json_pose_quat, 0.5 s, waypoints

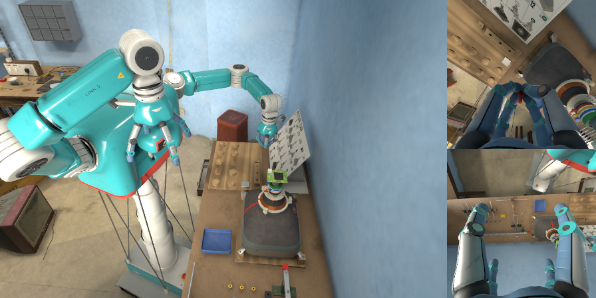R 365 -245 1418, 0 0 -100, 48 88 0, 126, tips 0 -73 123, 72 0 123, 0 72 123, -72 0 123. L 473 312 1048, -1 0 -100, 97 25 -1, 4, tips 0 8 123, 9 0 124, 0 -10 122, -8 0 123. Base. Camera 706 -630 1806, -33 70 -63, 91 42 -1
{"right": {"position": [0.365, -0.245, 1.418], "rotation": [0.001, 0.246, 0.969, 0.002], "gripper": 0.126, "thumb": [0.000, -0.073, 0.123], "index": [0.072, 0.000, 0.123], "middle": [0.000, 0.072, 0.123], "ring": [-0.072, 0.000, 0.123]}, "left": {"position": [0.473, 0.312, 1.048], "rotation": [0.004, -0.614, -0.790, 0.003], "gripper": 0.004, "thumb": [0.000, 0.008, 0.123], "index": [0.009, 0.000, 0.124], "middle": [0.000, -0.010, 0.122], "ring": [-0.008, 0.000, 0.123]}, "base": [0.000, 0.000, 0.000]}

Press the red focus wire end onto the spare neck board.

{"right": {"position": [0.364, -0.245, 1.418], "rotation": [0.002, 0.241, 0.971, 0.002]}, "left": {"position": [0.520, 0.201, 1.115], "rotation": [0.004, -0.804, -0.595, 0.004], "gripper": 0.000, "thumb": [0.000, 0.000, 0.119], "index": [-0.004, 0.000, 0.117], "middle": [0.001, 0.000, 0.117], "ring": [0.003, 0.000, 0.117]}, "base": [0.000, 0.000, -0.001]}
